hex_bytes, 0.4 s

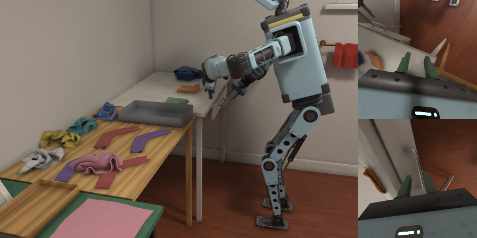R 340 749 2361, -64 74 19, 71 67 -22, 32. L 179 601 1956, 11 88 47, -30 48 -82, 36. Base. Camera 1489, -1 36 93, 100 2 0

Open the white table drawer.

804841942800800800B68800800800800800800AB1800800800
